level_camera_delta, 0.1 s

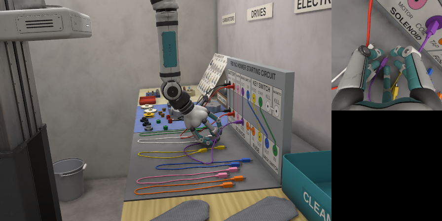R 160 390 1053, 61 79 8, -12 20 -97, 37, tips 0 -27 147, 26 -8 146, 16 22 147, -15 21 146, -25 -8 146. Base. Camera 416, -2 25 97, 100 6 0

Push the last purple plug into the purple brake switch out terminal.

R500503500500500500486t500509500i492503500m495493500r505493500l507503500 B500500500
